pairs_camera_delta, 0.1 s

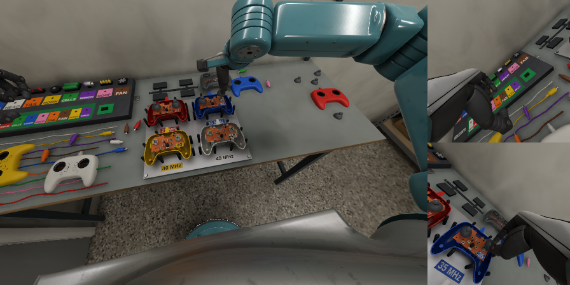R 27 -174 454, 0 50 87, -18 -85 49, 1, tips 16 35 124, 16 57 125, 7 44 66. L -458 -83 347, 0 51 86, 19 85 -50, 28, tips 16 -17 107, 16 -77 108, 6 -43 74. Base. Camera 399, 0 -50 -86

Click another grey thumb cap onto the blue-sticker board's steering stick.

R: position x=+0 y=+5 z=+12 grip=-1 thumb thumb_x=-1 thumb_y=+5 thumb_z=-2 index index_x=+0 index_y=-4 index_z=-1 middle middle_x=+0 middle_y=+0 middle_z=+0 | L: position x=+0 y=+0 z=+0 grip=-1 thumb thumb_x=+0 thumb_y=+0 thumb_z=+0 index index_x=+0 index_y=+0 index_z=+0 middle middle_x=+0 middle_y=+0 middle_z=+0
